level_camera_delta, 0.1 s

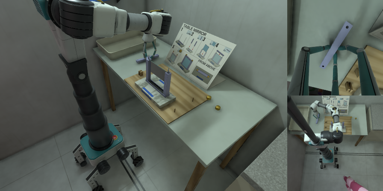R 22 667 1133, 0 100 0, 44 0 -90, 24, tips 0 -23 199, 13 9 198, -14 9 198. Base. Camera 1530, -1 69 73, 100 2 0

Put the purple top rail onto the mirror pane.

R501455490499483500485t500515496i492490496m507491496 B500500500
